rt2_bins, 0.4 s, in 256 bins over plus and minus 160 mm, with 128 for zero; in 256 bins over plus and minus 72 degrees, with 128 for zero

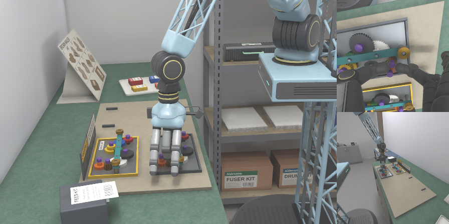R 501 405 52, 1 3 -100, 9 100 3, 11, tips 0 -20 158, 30 111 167, 0 15 160, -30 111 167. Base. Camera 407 1512 639, 8 -92 -37, -100 -7 -3

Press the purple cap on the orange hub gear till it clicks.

0 127 128 130 128 128 128 229 128 129 127 128 134 122 128 128 128 128 134 123 128 128 128
